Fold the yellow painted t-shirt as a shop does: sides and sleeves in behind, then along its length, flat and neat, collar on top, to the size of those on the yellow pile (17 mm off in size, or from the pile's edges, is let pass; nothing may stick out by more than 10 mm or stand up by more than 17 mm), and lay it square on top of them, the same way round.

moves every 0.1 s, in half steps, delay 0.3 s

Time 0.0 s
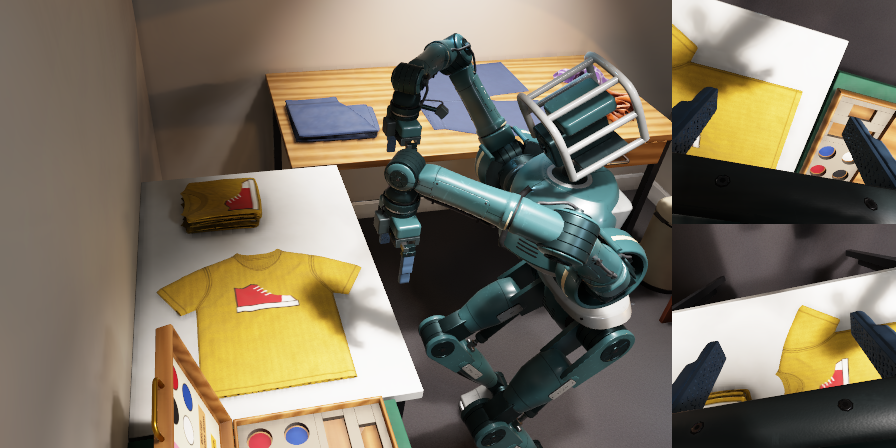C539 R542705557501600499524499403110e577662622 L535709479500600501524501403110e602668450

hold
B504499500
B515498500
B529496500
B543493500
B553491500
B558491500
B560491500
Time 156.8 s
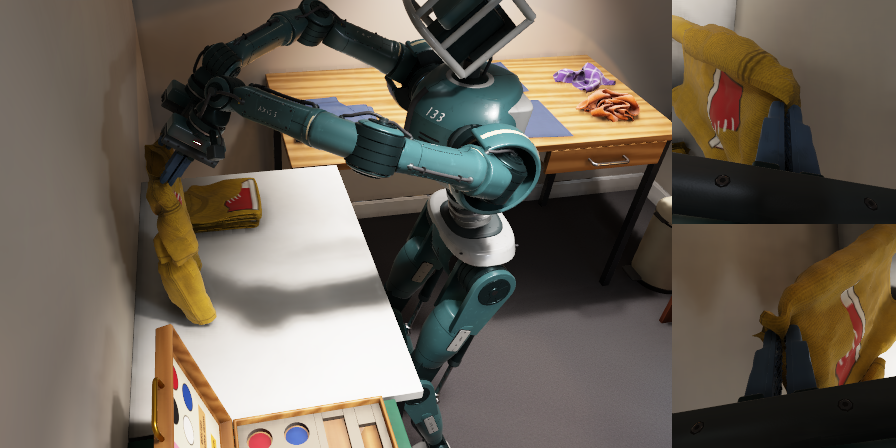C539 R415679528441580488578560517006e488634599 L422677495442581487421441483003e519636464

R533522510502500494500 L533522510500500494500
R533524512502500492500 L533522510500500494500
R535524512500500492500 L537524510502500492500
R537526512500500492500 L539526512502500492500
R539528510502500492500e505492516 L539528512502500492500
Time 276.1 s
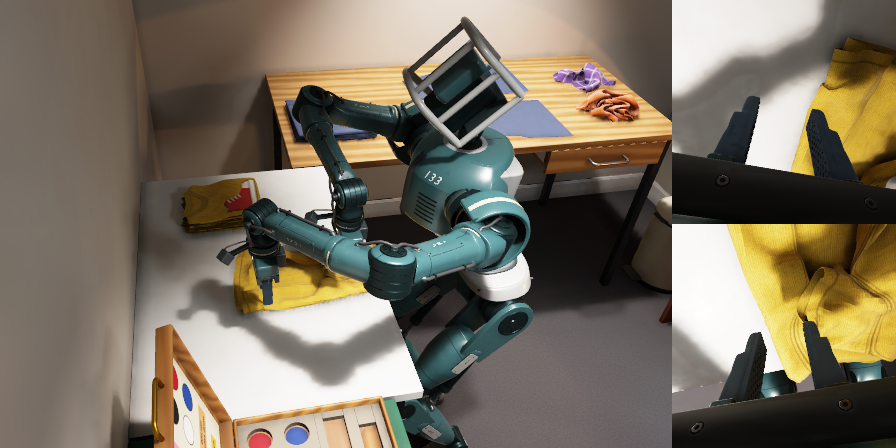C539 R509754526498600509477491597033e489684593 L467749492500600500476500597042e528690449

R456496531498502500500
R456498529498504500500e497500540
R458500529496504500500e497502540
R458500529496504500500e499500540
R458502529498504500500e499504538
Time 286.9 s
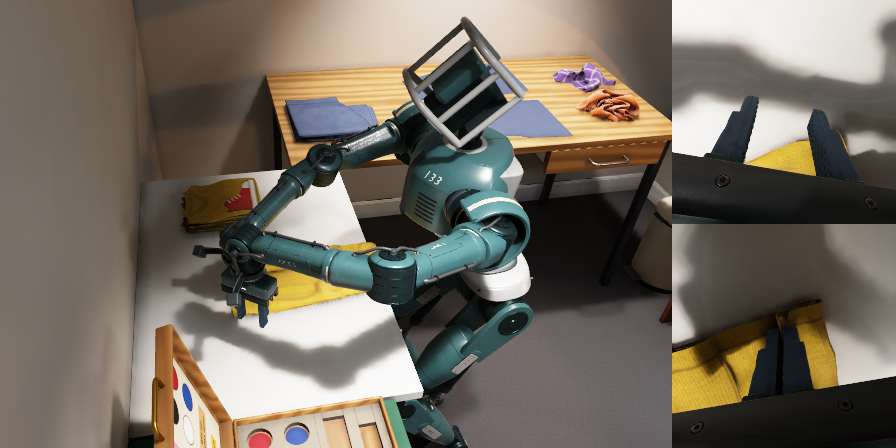C539 R445774532489588545478453586002e497712565 L461754478500600500410500544045e528692448

R500502498498500500500
R498502496496500500500
R499504492492500499500
R499506490490500497500
R501506490490500497500
R501506490490500497500
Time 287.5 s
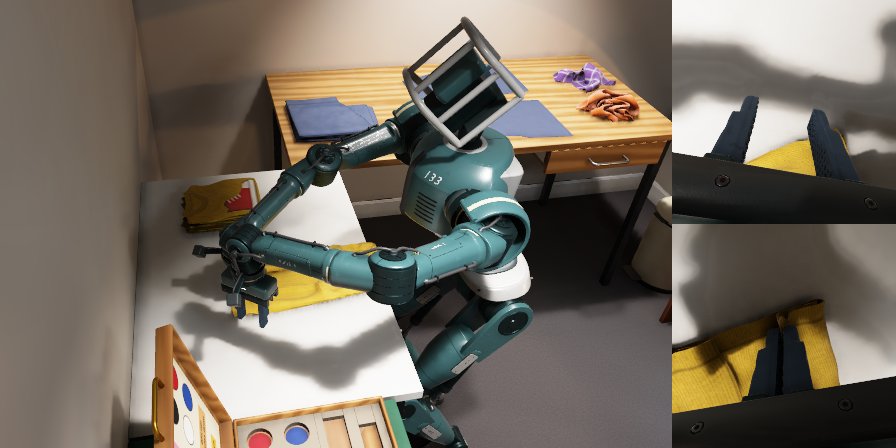C539 R445774531489590543478456587002e496711566 L461754478500600500410500544045e528692448

R499504492492500497500
R499504492492500497514
R503504488490500497500
R503500486488500497514
R503496482486500497500
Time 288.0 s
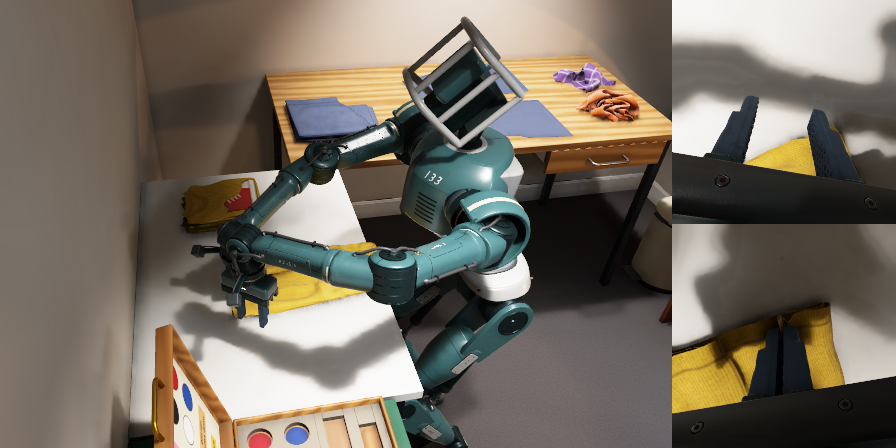C539 R445776529491593535477464590005e495712568 L461754478500600500410500544045e528692448

R503494482484500497500
R505490486486500497500e489482519 Le500498500
R503486492488502497504
R502480494488506499500
R500476496488508499500
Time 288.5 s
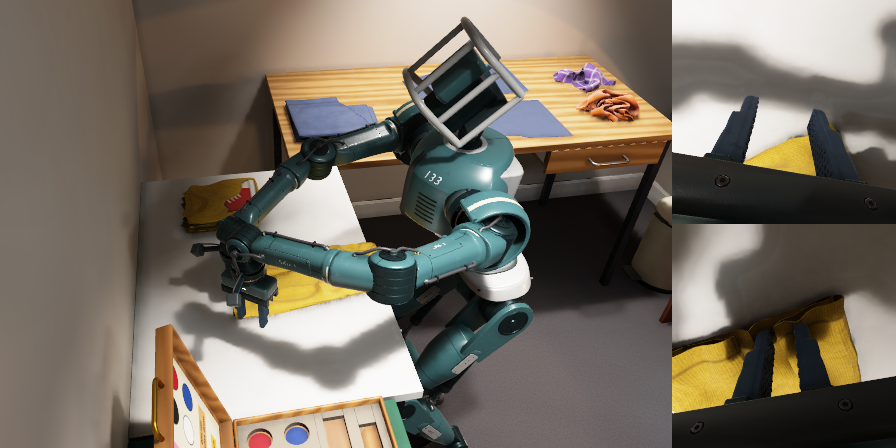C539 R446775525494597523477476594019e493709572 L461754478500600500410500544045e528692448

R500474498492510499500
R500476500492512499503
R500480502494514500500
R498484506494516500500
R499484508494518500500
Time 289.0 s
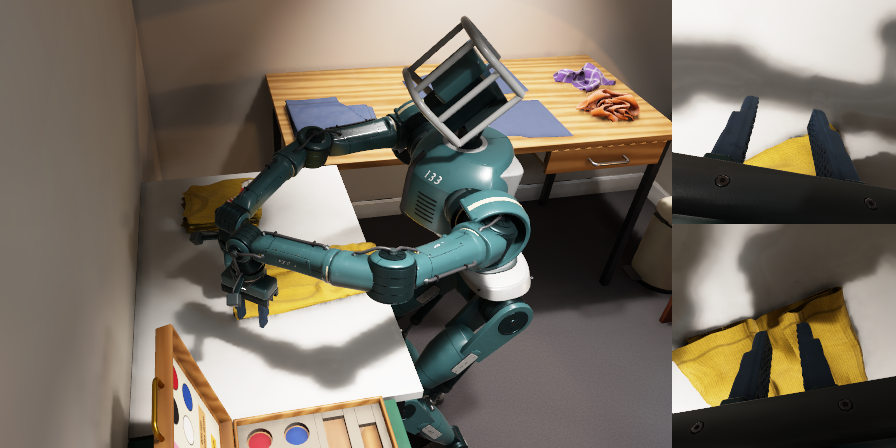C539 R446769523496599515484485598026e490705577 L461754478500600500410500544045e528692448

R497484512494520502504
R497486514494522502500
R497486516496524502500
R495486516496526502500
R495488516496528502504e496482522 L500500500500498500500
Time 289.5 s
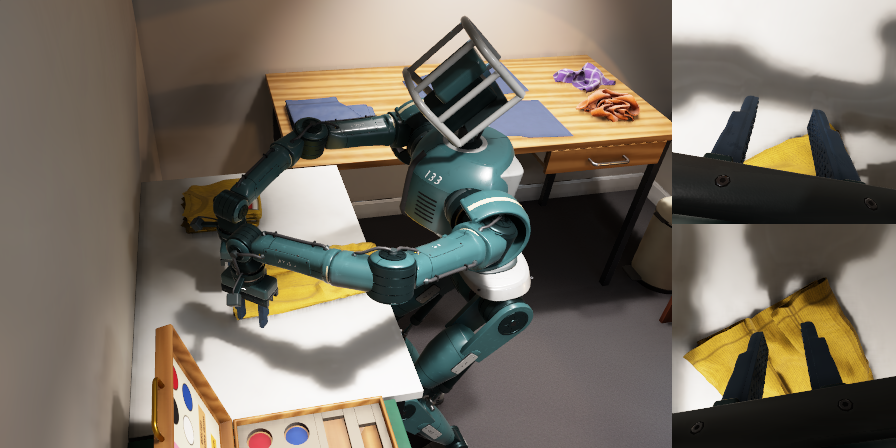C539 R446765526497599510502490599030e488702583 L461754478500600500410500544045e528692448

R497490518496530500500e495488520 L500500502500494500500
R497490518496530500500e496492526 L498500506500488502500
R497494516496530500500e496492522 L495502510498482502500
R497496514496528502500 L495502514498478500500
R497498512496528500500 L495502516500476500500
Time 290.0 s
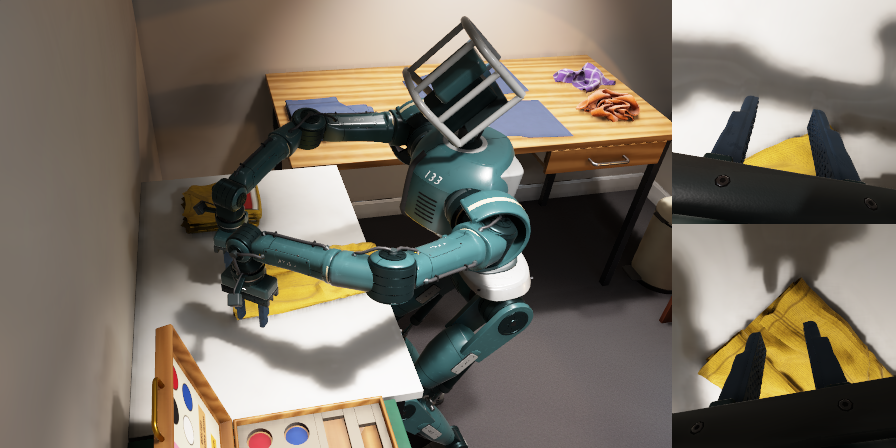C539 R445762531498600507527494596034e486699589 L461754478500600500408500540045e528692448

R497498510496528500503 L495504518500472500497
R497500508498528500500 L493504520500472500500
R497500508498528500500 L492504522500472500500
R499500508496528500500 L492506524500472502500
R500500506496526500500 L492506528500472502500
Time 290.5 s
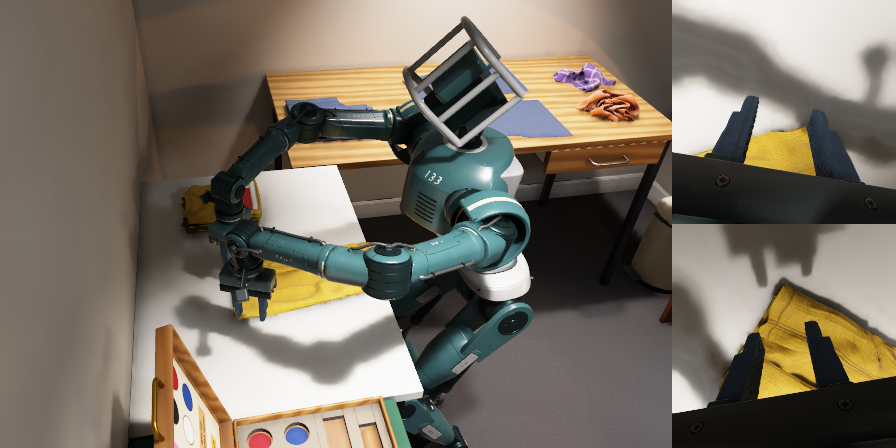C539 R444761534499600504552497585037e485698594 L459755483500600500402500517042e526692451

R500500506498526500500 L492506530500474500500
R500500506498528500503 L492506530500476500500
R500500506498528500500 L492506530500480500500
R498500506498528500500 L492504532500482500500
R498500506498526500500e500492506 L492506533500482500500e486494527
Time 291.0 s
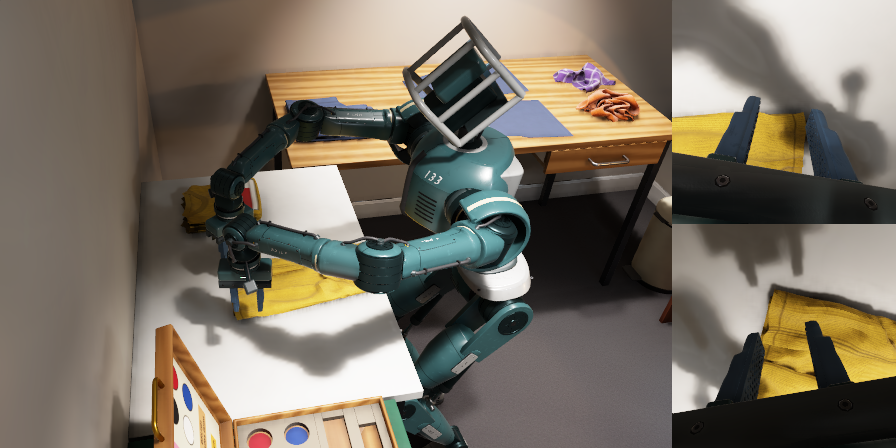C539 R444761535500600502572499570040e485698597 L457757490500600500400500493042e522692456

R500502506498526500500 L492506533500484500500
R500500504498526500500 L490504531500488502500
R500500504498524500500 L492506530500490502500
R500502502498524500500 L492506528500492500500
R500502502500524500500 L492504526500492500500
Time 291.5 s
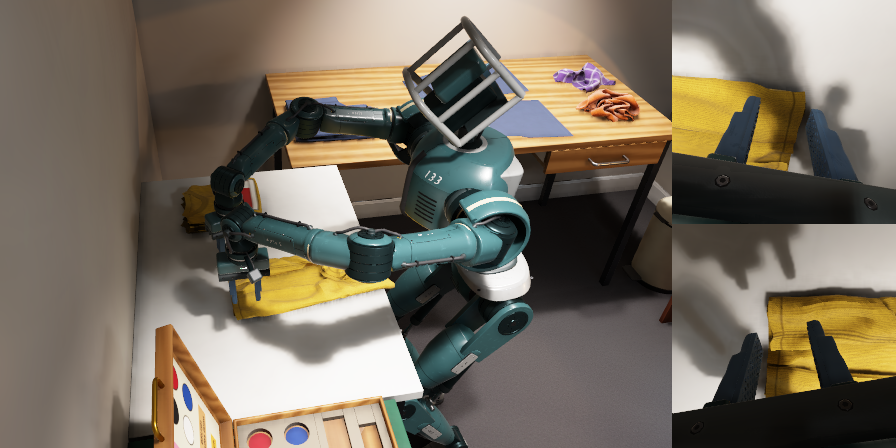C539 R443761537500600501587500549040e485697599 L455758498500600500403500478042e519692462

R500502502500522498500 L495504520
R500500502500520498500 L497504514500496500500
L497502510
R500500500500504500500 L500500504
hold
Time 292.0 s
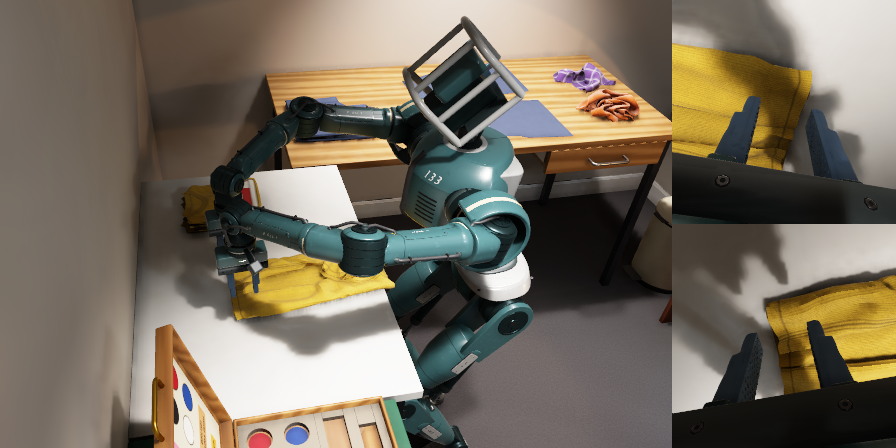C539 R443761537500600501595500530040e485697599 L453759504500600500404500471042e516693467

hold
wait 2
R502508500 L500508500
R502516498498498500500 L500516498
R502526498 L498524498500502500500
R504530496e500508500 L498530498
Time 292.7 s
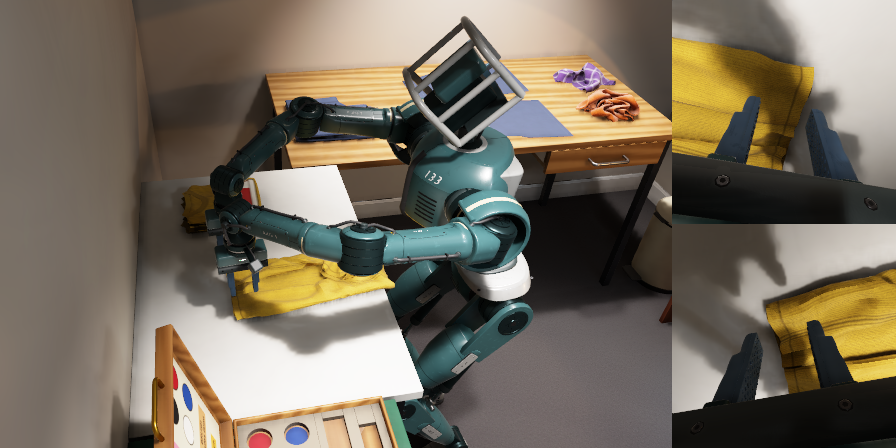C539 R443761537500600501596500528040e485698599 L453759505500600500404500471042e516694467

R506534496500502502500 L498534498
R504534494 L500536496
R504536496 L500534496
R504534496 L498532496e498512502
R504526496 L498526498e500506502
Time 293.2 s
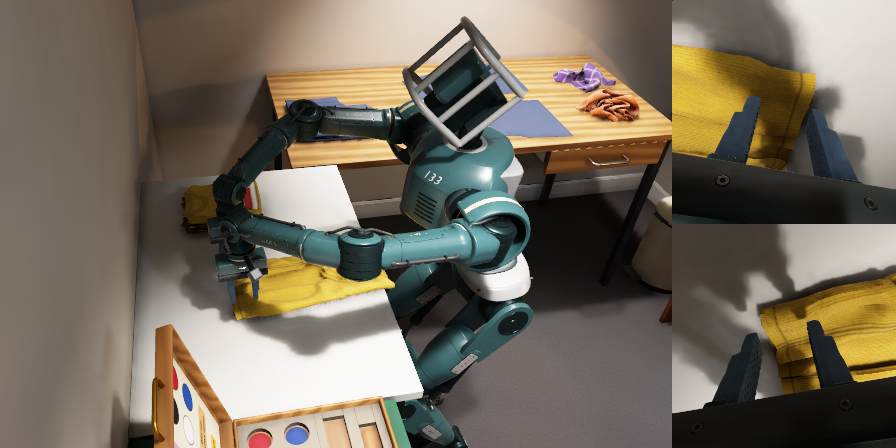C539 R445769537500600500596501528040e484701599 L453767504500600500404500472042e515698467

R502518496 L500518500
R502510498 L500512500
L500504498500500500497
R500500502 L500500500500502500508
hold
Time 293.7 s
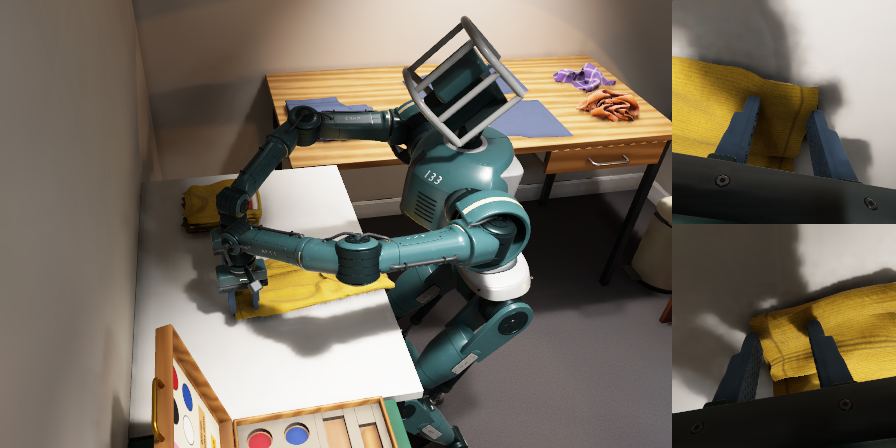C539 R445776536499600500596501528040e484704598 L453774504500600500404500472042e515701467

L500500500500500500500
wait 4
R500504500 L500504500
R500506500 L500506500
R500506500 L500506500
R500506498 L500506500
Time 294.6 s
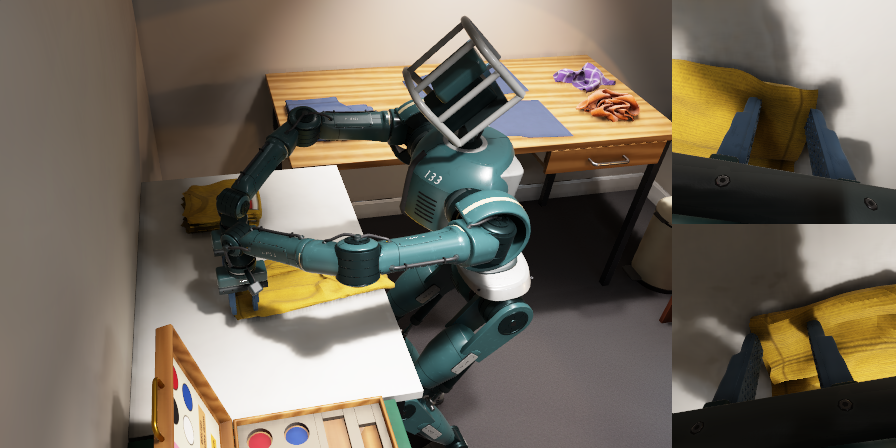C539 R446776536499600500596501528040e484704599 L452774503500600500404500473040e515701467

R500508500 L500506500
R500508500 L500508500
hold
L500506500
hold
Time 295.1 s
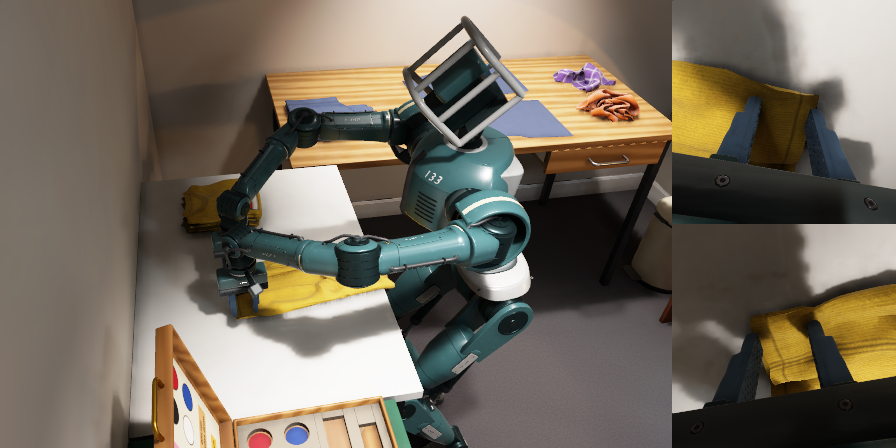C539 R446778536499600500596501528040e484705598 L453775504500600500404500472040e515702467

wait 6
R500506500
hold
R500508500500500498496 L500508500500500500496
hold
R502506500500500500493 L502506500500500500492
R504508502 L504506500
R504508502500500500497 L504508500500500498497
R504508502 L504508500
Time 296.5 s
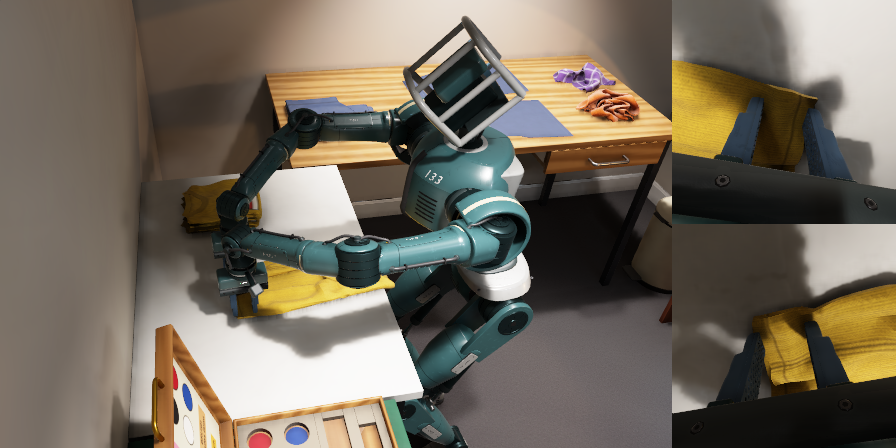C539 R446778536500600499596500528032e484705598 L453776504499600500404499472032e515702467

R504508502500500500495 L504508500500500500495
L506506500
R504506502502500500496 L506508500498500498496
R504508502
R504508500500500498496 L504508500500502498496
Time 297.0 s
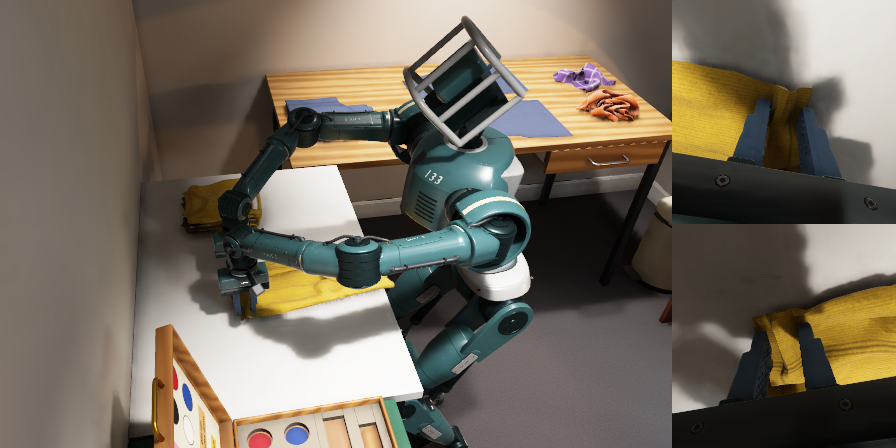C539 R447778536499600499596501528024e484705599 L453775504499600500404499472024e515701466

R504508500 L506508500
R504508500500500500495 L506508502500500500495
L506506502
R504506502500500500497 L506508500500500498497
R504508502
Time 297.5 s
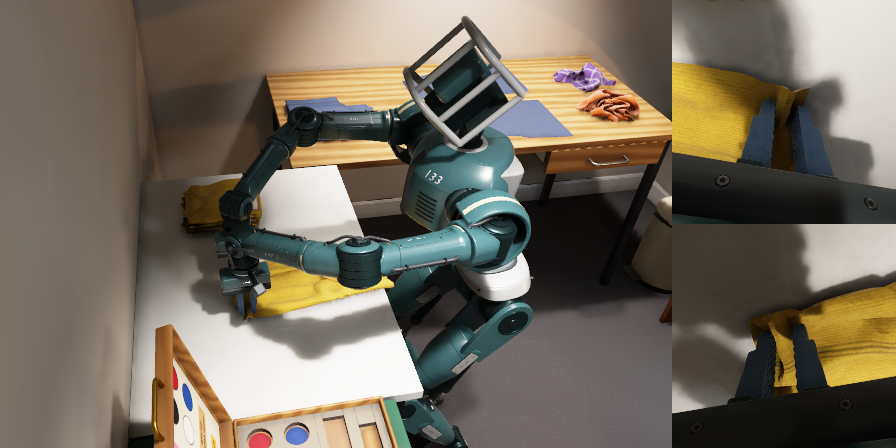C539 R447778536500600500596500528013e484705600 L454776504499600500404499473013e515701466

R504508502500500500495 L506508500500500498495
L506508500500500498495
R502508502
hold
hold
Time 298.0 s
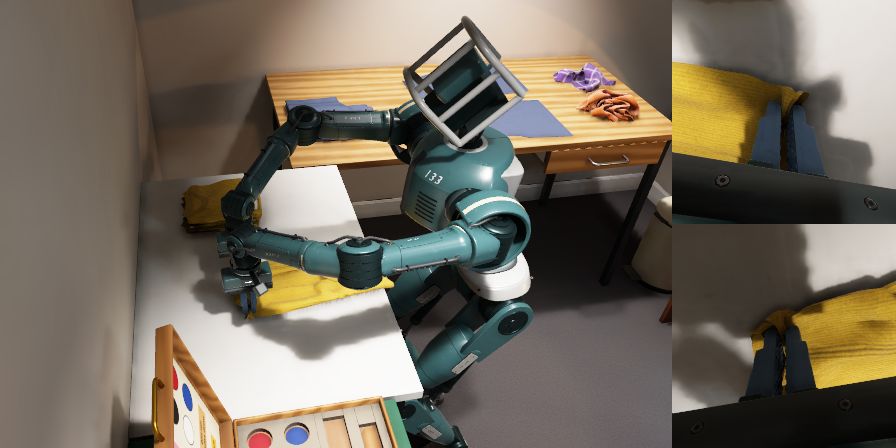C539 R449778537499600499596501528003e484704601 L455775504499600500404499472007e516701465

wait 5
R500504500502500498510
R498502500502500496517
R496500500
R494496500500500500517
R492496497
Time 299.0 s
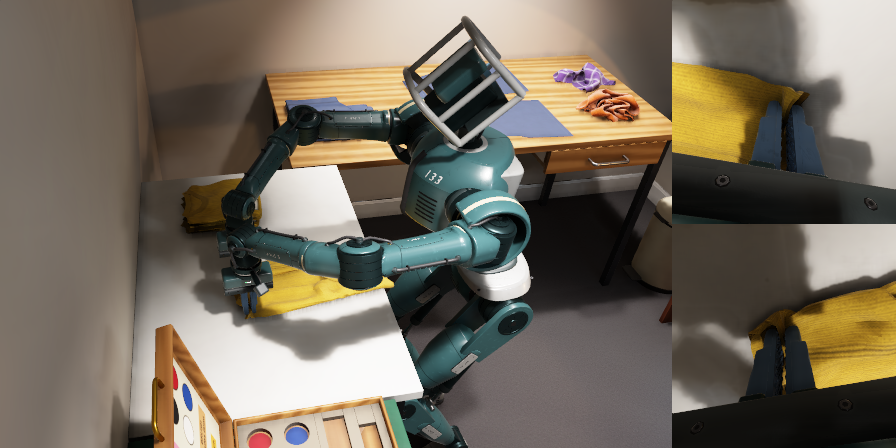C539 R448778537500600500596500528014e484704600 L455775504499600500404500472007e516701465

R492494497500500500512
R492494497
R492494497
R496498498500500500496
R500502498
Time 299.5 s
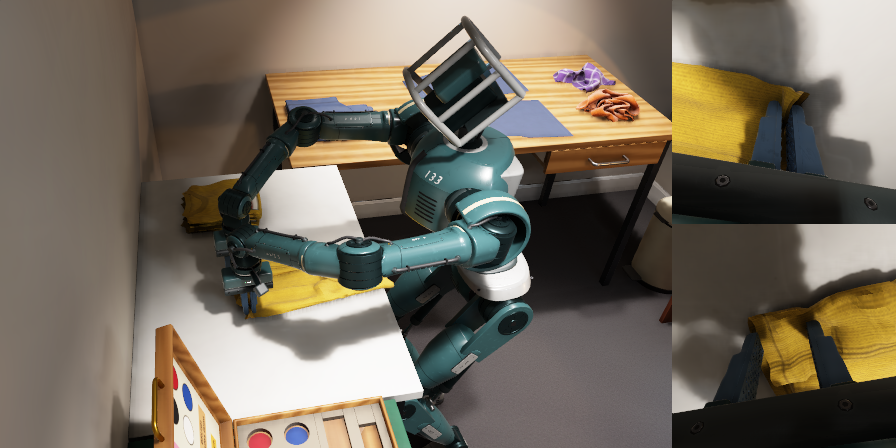C539 R447776536501600500596499528041e484704599 L455775504500600500404500472007e516701465

R502506500
R502508500
R500510502
R500510500
hold
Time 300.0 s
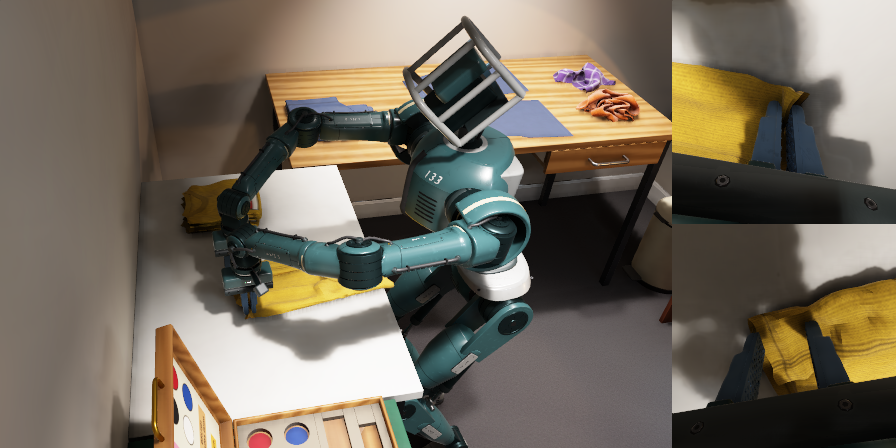C539 R447777536501600500596499528037e484705599 L455775504500600500404500472007e516701465

hold
hold
R500504500
R500506500
R500508500
hold
R500508500
hold
hold
R500510500
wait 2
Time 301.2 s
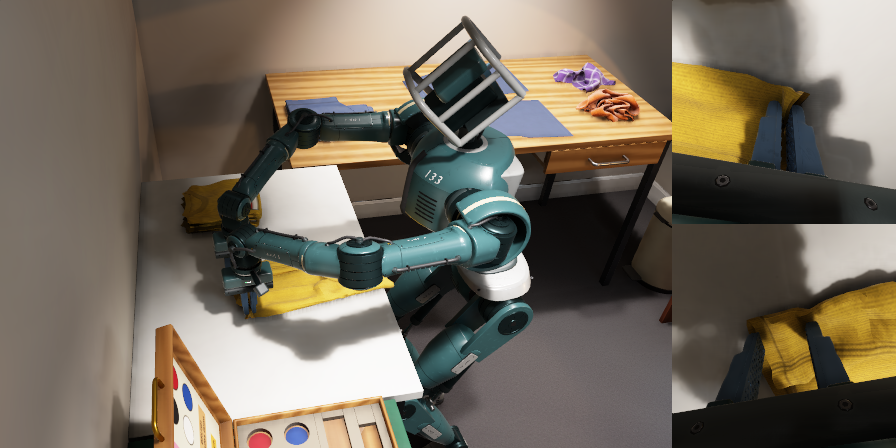C539 R447778536500600500596500528037e484705599 L455775504499600500404500472007e516701465

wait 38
R500510500500500500497
hold
hold
R500510500500500500497
hold
hold
R500510502502498500497
hold
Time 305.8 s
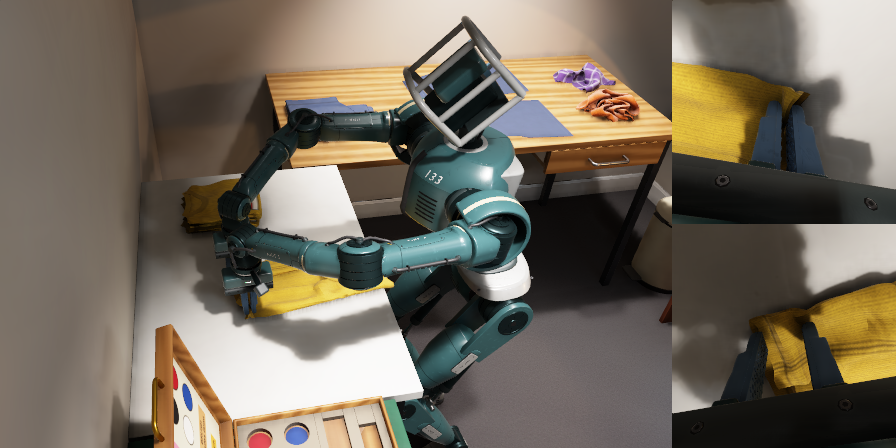C539 R447778536500600500596500528032e484706599 L455775504499600500404500472007e516701465

R500510502500500498497
hold
R500510502500500500497
hold
R502510502500500500497
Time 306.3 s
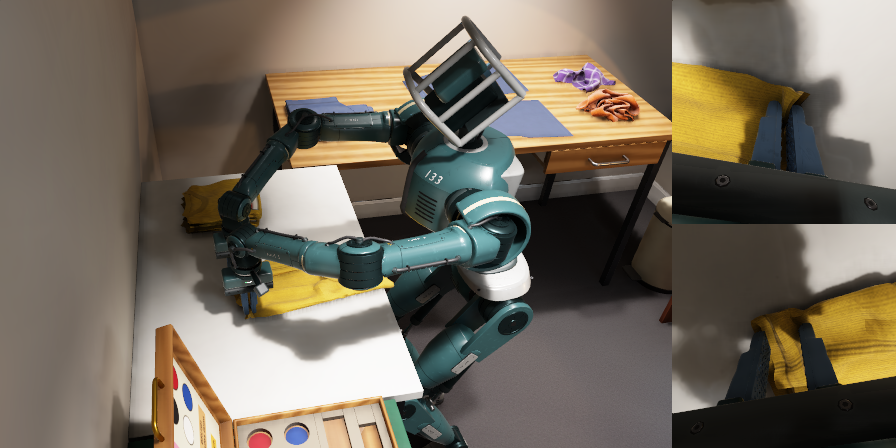C539 R447778536501600500596499528027e484706599 L455775504499600500404500472007e516701465

hold
R502510500502500500496
hold
R502510500500500500496
hold
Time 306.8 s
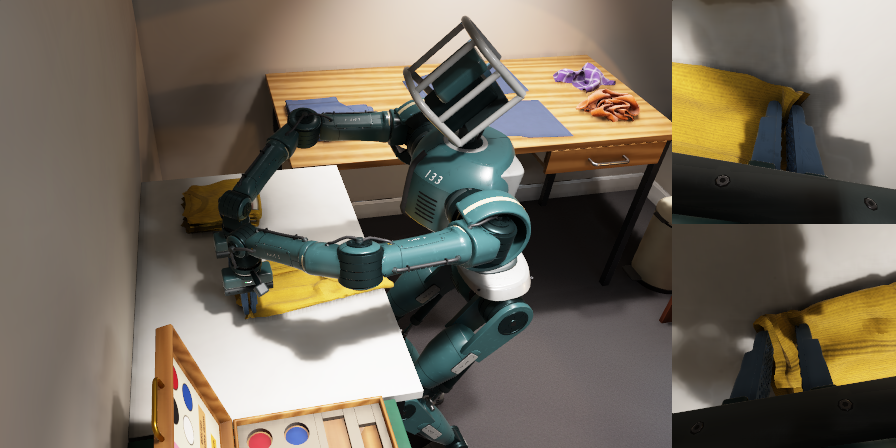C539 R447778536500600500596500528018e484705599 L455775504499600500404500472007e516701465

R502510502500500498496
hold
R502510502500500500497
hold
R500510502502500498495
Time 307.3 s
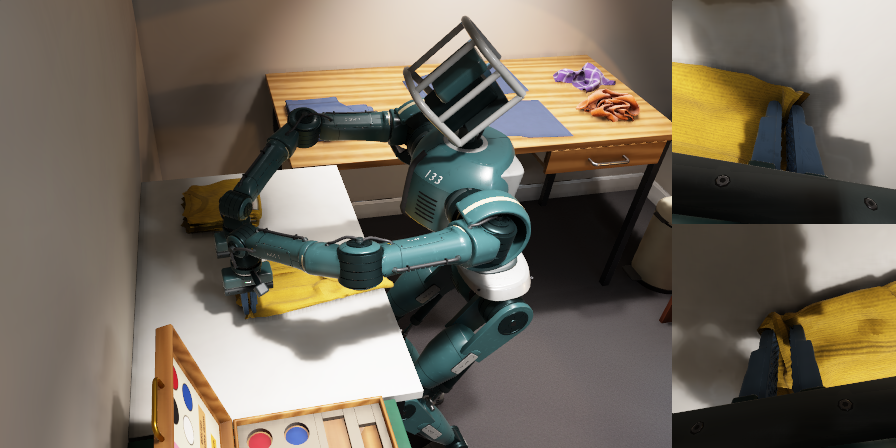C539 R448778536501600500596499528012e484705599 L455775504499600500404500472007e516701465

R502510502502500498495
hold
hold
R500512500
hold
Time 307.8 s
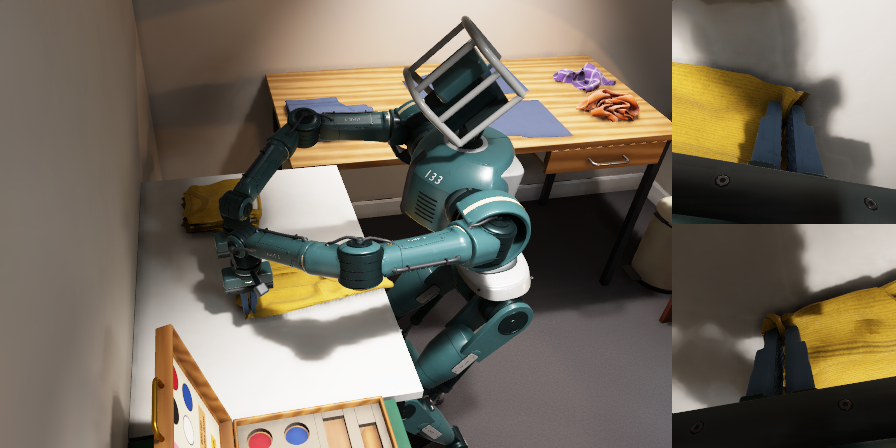C539 R448778536500600500596500528004e484705600 L455775504499600500404500472007e516701465

R500510502
hold
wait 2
R498504500500500500500 L506504502498500500500
R498498500500500502500 L510496503
R498488502498500504500 L510488503498500502500
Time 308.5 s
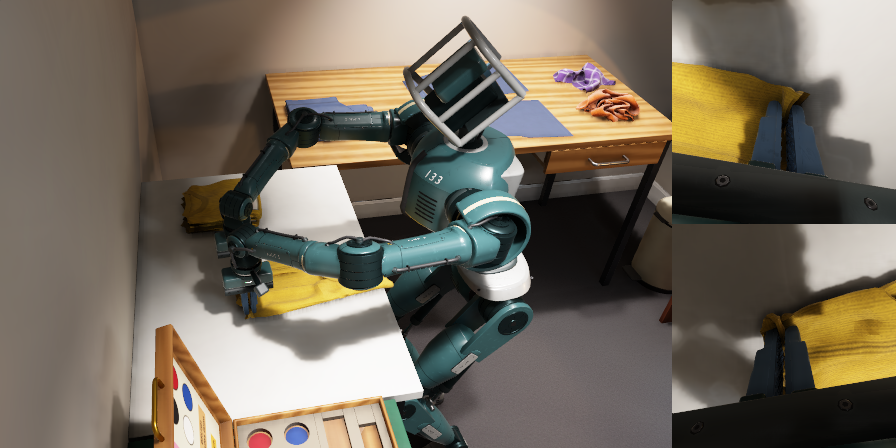C539 R448778536500600500596500528004e484705599 L455775504499600500404500472007e516701465

R502480502498500506500 L506480502498500504500
R506472502498500506500 L506474502498500506500
R506470502498500506500 L508470503498500506500
R508468503497500508500 L510468505499498508500
R510466505497500508500 L510466505499498508500
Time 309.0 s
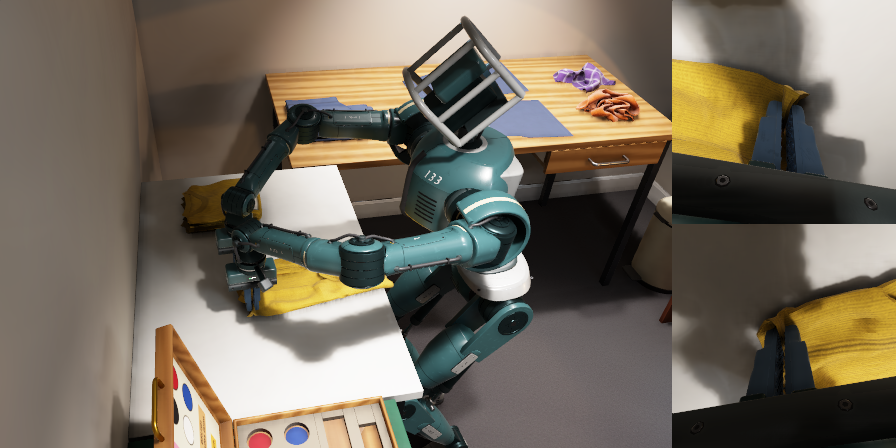C539 R448774537497600499596503528004e484703602 L457772505497600498404496472007e517698463

R514462505497500510500 L512462505497500508500
R516460505497500510500 L514460505495500510500
R518458505497498512500e506462524 L518458505495498512500e517462491
R520456507497498512500 L522458508497500512500e519460489
R524456508497500512500 L524458508497500512500
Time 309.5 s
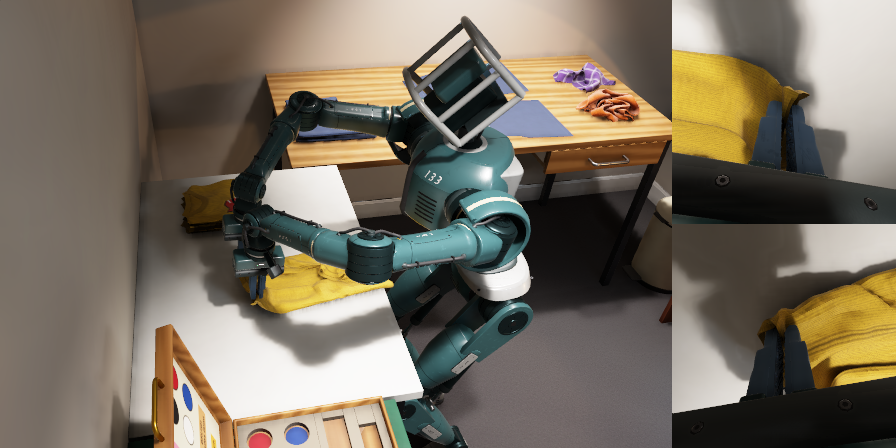C539 R451765538488599496595512528004e484696609 L461762506489599496405488472007e520691460

R526458508495500512500 L526458508497498512500
R529460510495500514500 L527460510495498514500
R531464510495500514500 L529462510495500514500
R531468510497500512500 L531468510495500514500
R533472510497500512500 L531474510497500512500
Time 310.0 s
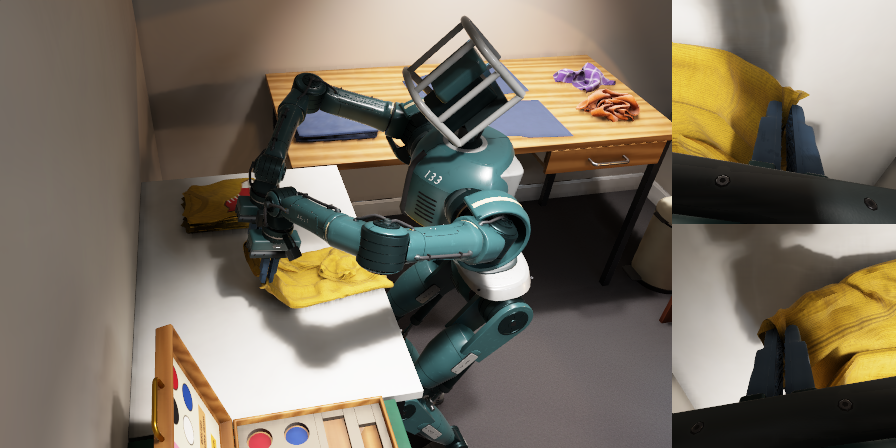C539 R457753540477597493593525528004e487687616 L467751508477597492407476471006e526681457

R535476510497500512500 L533476510497500512500e520470497
R537478511495498512500e515474521 L537476513497500512500
R537478513495498512500 L539476513495498512500
R539480513497500510500 L539478513495498510500
R539482513497500510500 L537482513497500510500
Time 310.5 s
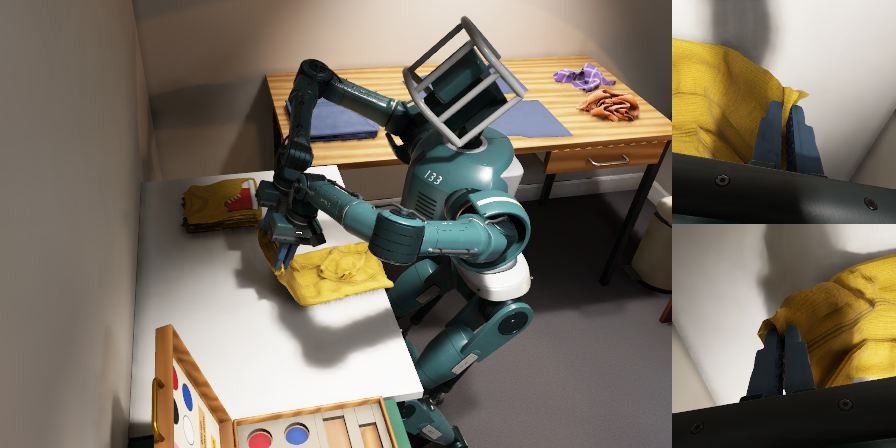C539 R466746543465593489589536528004e490680623 L476743511465593489411464472006e531673455

R539484511497500510500 L537484511497500510500
R539488511497498510500 L539486511497500510500
R537490511497498508500 L537488513497500510500
R535492510497500508500 L535490512497498508500
R531492510498500506500 L533492510498498506500
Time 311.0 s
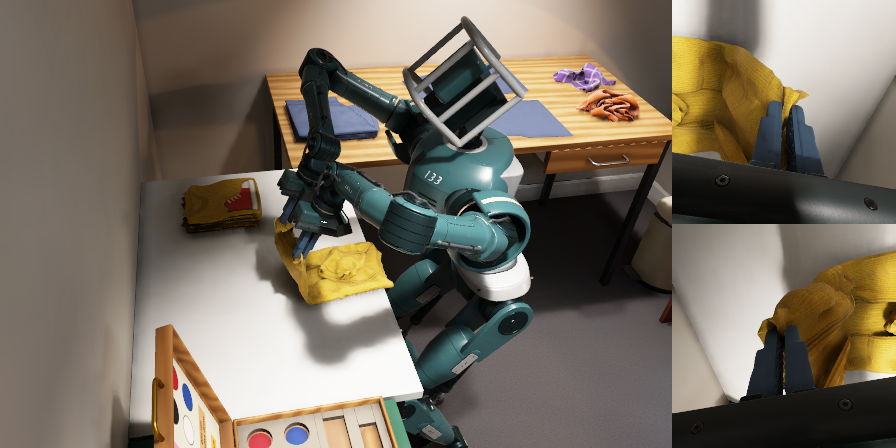C539 R477741546457589486585546527004e493675627 L487738515457589486415455473006e535668455

R528494508498500506500e510484503 L530496508498500506500
R526498508500500506500 L526498508498500506500
R524498508500500504500 L522498508
R518500505500500502500 L516498505500500502500e505486510
R508500503 L508498503500500502500e504490506
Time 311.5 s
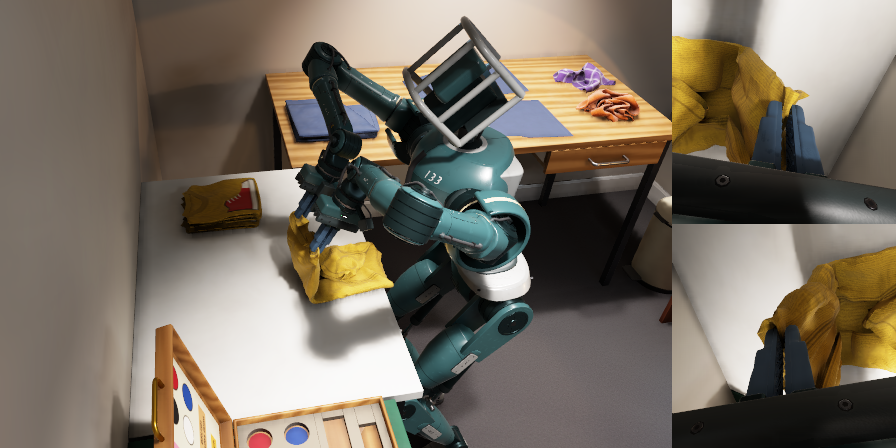C539 R485739549451586484581552526004e495672628 L495737517451586484418448474006e536664458

hold
hold
hold
hold
hold
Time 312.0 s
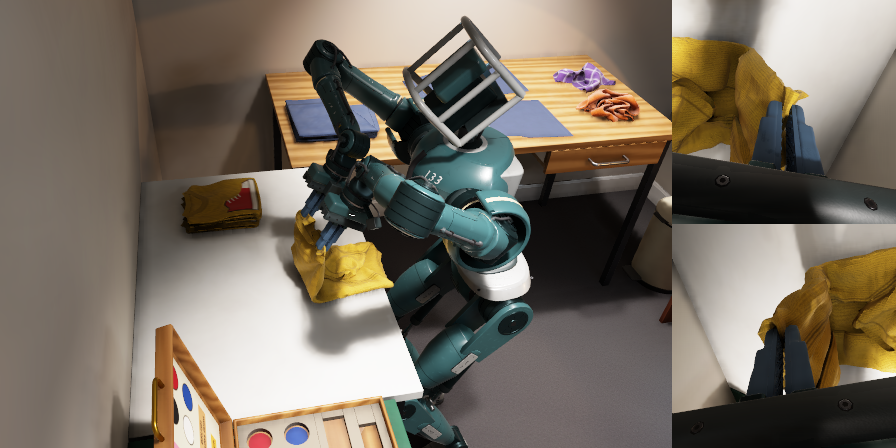C539 R487739549450585484581552526004e496671628 L498736518450585483419447473006e537662459

B499500500
R498500500
L498500500 B498500500
R494500498 L494500498 B497500500
R492500497 L492500497 B496500500
R492500497 L492500497 B496499500
R490500497 L490500497 B495499500
R488500497 L488500497 B494500500
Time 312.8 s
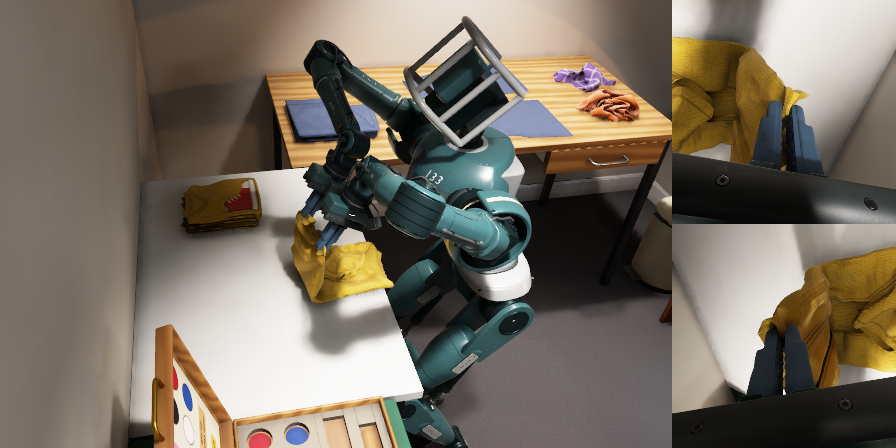C539 R487739549450585484581552526004e497671628 L498736518450585483419447474006e538663459

R488498495498500502500 L488500495 B493500500
R486498495 L486500495 B492499500
R484500497 L484500495 B491499500
R482500495 L482500495 B491499500
R480500493 L480500493 B490500500
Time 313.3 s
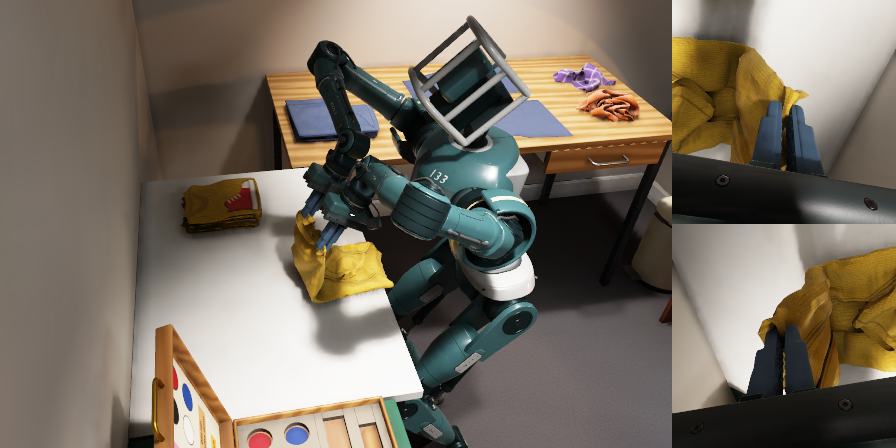C539 R487739549450585484581553526004e499672629 L498736518450585483419448473006e541664459

R480500493 L480500495 B489499500
R478500494 L480500495 B489499500
R478498494 L478500494 B488499501
R476500492 L474500492 B487499501
R477500490 L474500492 B486499500
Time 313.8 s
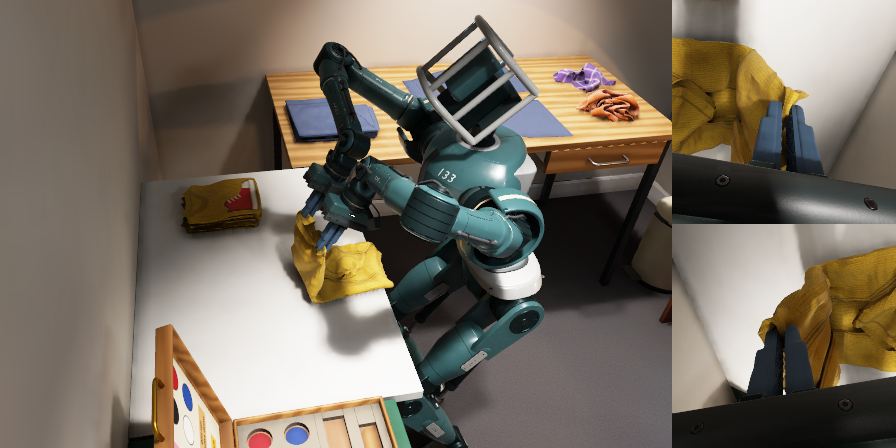C539 R488739549450585483581553526004e504674631 L498736518450585483419447473006e545665460

R474498492 L476500492 B486499500
R472500492 L474500492 B486499500
R471500492 L473500490e498502504 B485499500
R471500492 L471500490 B485499500
R472498492 L471500492 B484499500
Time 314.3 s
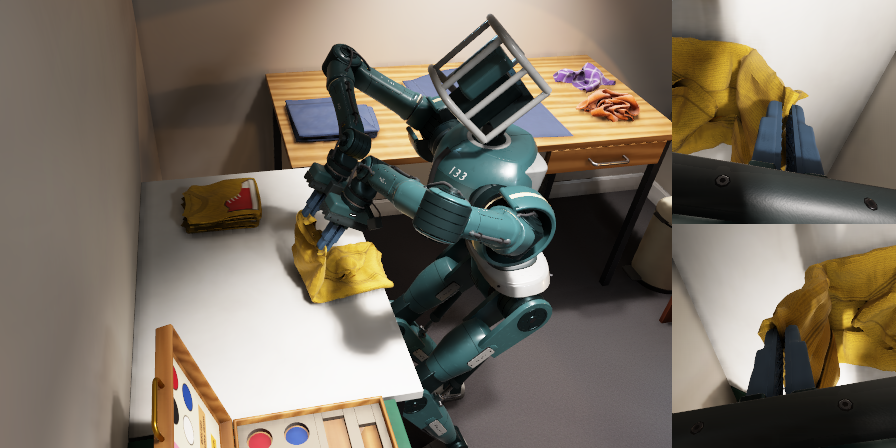C539 R488739549450585483581553526004e510675632 L498736518450585483419447473006e551668461

R471500490e499498490 L471500492 B484499500
R469500490 L471500492 B484499500
R469498490 L469500490 B483499500
R469498492 L469500490 B483498500
R469498492 L471500490 B483498501
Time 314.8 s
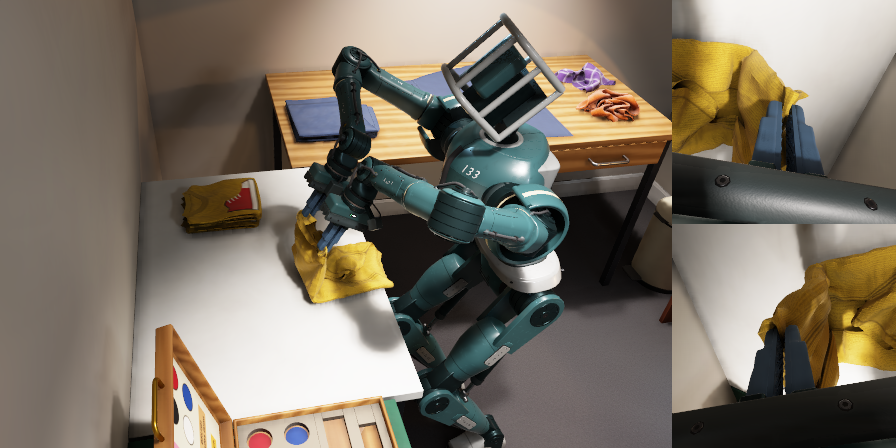C539 R488739549450585483581553526004e517676632 L498736518450585483419447473006e558669464

R467500490 L469500490 B482499501
R469500490 L467500490 B482499500
R471498490 L469500490 B483499500
R467500492500500502500 L467500492e491504507 B483498500
R467500490 L467500490e493500510 B482499500
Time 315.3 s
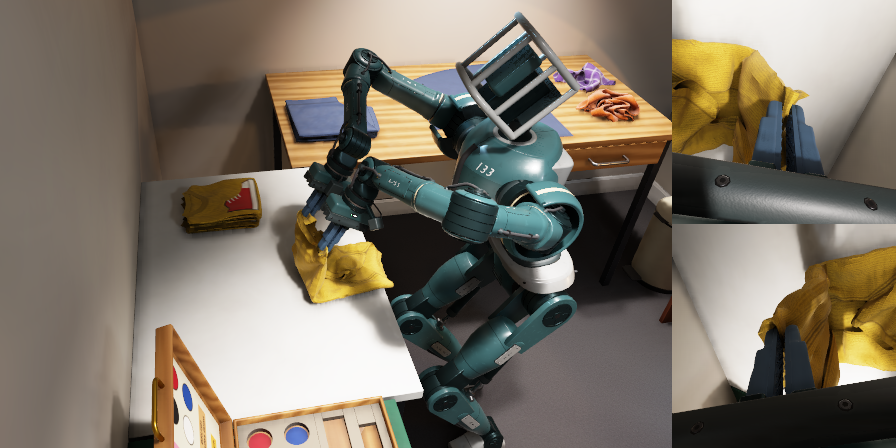C539 R488739549450585483581552526004e524678632 L499736518450585483419447473006e566672467

R467500490 L469500490e491504507 B482499500
R469498490 L471500490 B483499500
R467500490 L469500490 B483498500
R467500492 L467500492 B483498500
R471498492 L469498492 B483499501
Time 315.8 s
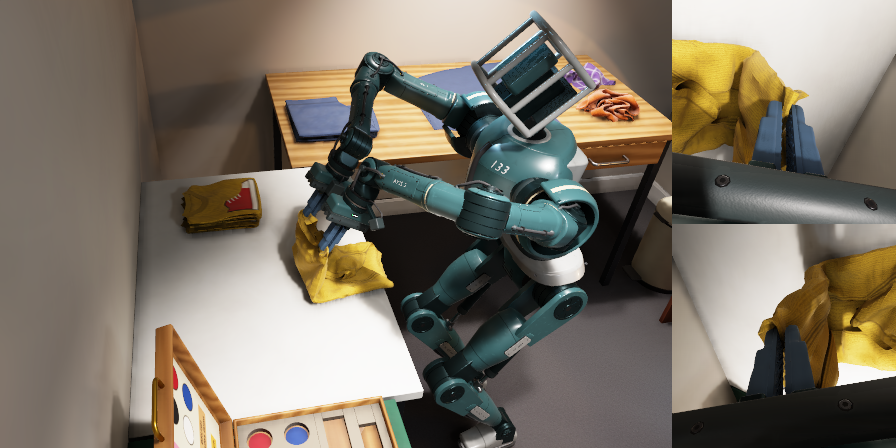C539 R489739549450585483581553527004e532680631 L499736518450585483419447473006e572673471

R471498490 L471500492 B483499501
R471500490 L471500490 B484499500
R471500492 L473500492 B485499500
R473500492e499500482 L473500492 B485499500
R473500492 L475500492 B485499500
